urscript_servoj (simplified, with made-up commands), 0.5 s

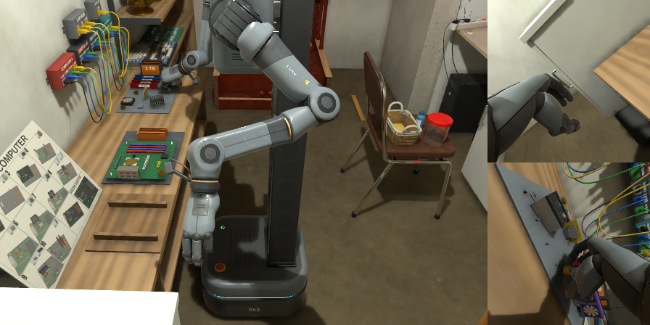R joints 35 86 -110 100 -48 -47 121, 390 -456 22, 23 -46 -86, 96 24 13, 6, tips 16 29 107, 25 60 109, 6 44 65, -13 41 57. L joints -51 19 32 126 8 -71 66, 146 618 156, -1 0 -100, -8 -100 0, 40, tips 16 -18 124, 26 -75 124, 6 -75 124, -13 -40 67. Torso joints 762. Base. Camera 34 1249 872, 1 -80 -60, -100 0 0
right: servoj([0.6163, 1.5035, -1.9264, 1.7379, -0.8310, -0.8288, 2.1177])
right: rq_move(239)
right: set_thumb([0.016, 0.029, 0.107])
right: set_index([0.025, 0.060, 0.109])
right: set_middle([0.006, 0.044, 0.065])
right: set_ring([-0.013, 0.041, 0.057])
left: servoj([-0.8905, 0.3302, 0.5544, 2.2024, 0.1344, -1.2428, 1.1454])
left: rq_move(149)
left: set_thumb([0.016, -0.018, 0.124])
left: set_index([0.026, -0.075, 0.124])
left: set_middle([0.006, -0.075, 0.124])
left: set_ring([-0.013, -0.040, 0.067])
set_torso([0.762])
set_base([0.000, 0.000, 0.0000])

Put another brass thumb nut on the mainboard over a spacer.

right: servoj([0.6387, 1.6251, -1.9101, 1.9193, -0.8509, -0.8165, 2.0150])
right: rq_move(255)
right: set_thumb([0.019, 0.040, 0.103])
right: set_index([0.024, 0.049, 0.103])
right: set_middle([0.006, 0.045, 0.064])
right: set_ring([-0.013, 0.042, 0.057])
left: set_thumb([0.016, -0.019, 0.124])
left: set_ring([-0.013, -0.040, 0.066])
set_base([0.000, 0.000, -0.0004])
